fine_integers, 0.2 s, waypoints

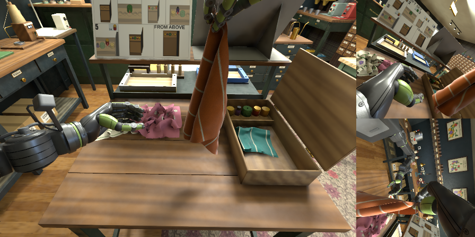R 440 -57 483, 48 40 -78, -48 87 15, 0, tips 11 46 124, 21 49 125, 2 53 127, -13 47 122, -28 49 109. L 445 117 253, 19 -94 -28, -98 -20 -1, 40, tips 15 -19 125, 21 -74 125, 4 -74 125, -13 -75 122, -27 -77 109. Base. Head 0 40. Camera 108 14 539, 76 -1 -65, 0 -100 1
43997,-5685,48255,-5626,24489,3920,0,1078,4564,12439,2131,4911,12528,198,5301,12733,-1278,4678,12184,-2799,4939,10908,44494,11651,25324,15786,-13069,11950,4031,1503,-1891,12459,2113,-7409,12515,384,-7435,12523,-1259,-7484,12176,-2709,-7671,10942,0,0,0,-6,6994

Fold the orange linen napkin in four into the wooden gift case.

43196,-5884,48455,-10925,22047,4576,0,1883,7677,10959,1901,3099,11686,490,4056,12065,-1277,4672,12185,-2791,4936,10909,44568,11639,25313,15795,-13100,11945,4067,1547,-1905,12468,2055,-7501,12525,437,-7509,12529,-1299,-7526,12202,-2703,-7688,10941,-6,0,1,-7,7124
